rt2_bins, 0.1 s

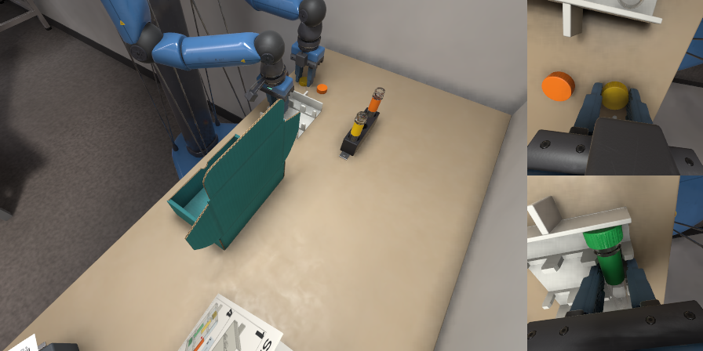R 384 -20 25, 1 21 -98, -100 2 0, 32. L 381 145 16, 0 0 -100, -100 1 0, 34. Base. Camera 731 -566 617, -33 43 -84, 82 58 -3

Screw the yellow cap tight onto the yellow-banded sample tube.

0 128 128 132 128 128 128 169 129 128 132 128 128 130 191 128 128 128
